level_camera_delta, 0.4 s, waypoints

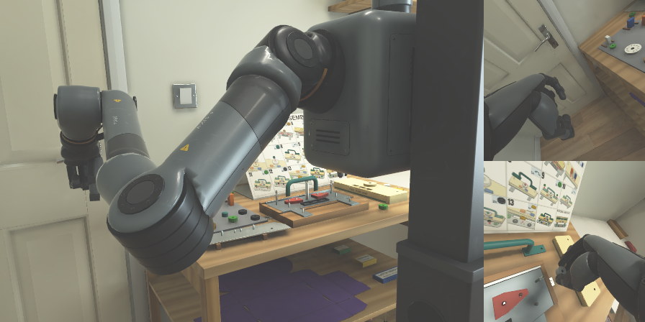R 306 260 1165, 0 100 1, 41 -1 91, 13, tips 16 30 124, 25 61 124, 6 57 125, -14 43 57. L -320 204 757, 0 100 1, 48 1 -88, 19, tips 17 -22 107, 26 -71 109, 6 -44 75, -13 -41 67. Base. Camera 356, -1 18 98, 100 4 0

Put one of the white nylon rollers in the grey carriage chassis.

R471522449499515499488t501510498i500495499m500495498r500500500 L500500500500500500501t500500500i500500500m500500501r500500500 B500500500
